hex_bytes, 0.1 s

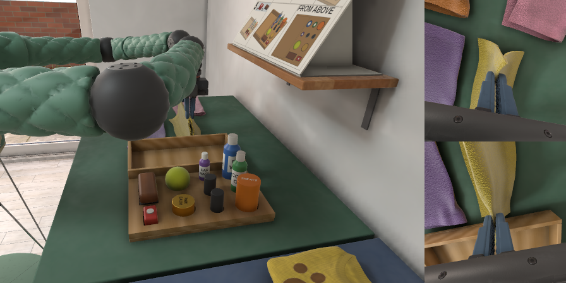R -61 356 927, -1 100 0, 97 0 25, 5. L -108 357 1099, 0 100 0, 97 0 26, 5. Base. Camera 460, 2 44 90, 100 -4 0

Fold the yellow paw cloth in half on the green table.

8077AF7A0800800800FFF8067AE7A0800800800FFF800800800
